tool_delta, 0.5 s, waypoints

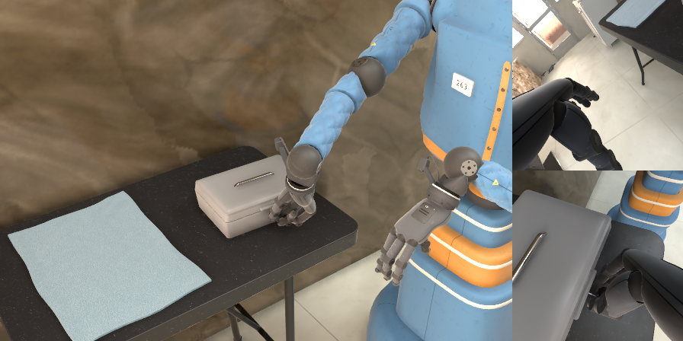R 43 858 1151, -63 77 10, 72 53 45, 8, tips 17 35 124, 24 58 125, 6 61 125, -13 40 67. L 293 809 939, 0 100 0, 82 0 57, 96, tips 17 13 122, 29 -106 123, 6 -107 125, -18 -107 121. Camera 895, 0 54 84, 100 1 0

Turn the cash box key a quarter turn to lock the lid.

R500500500500500500492t504532486i498481493m500484492r500500497 L500500500500500500500
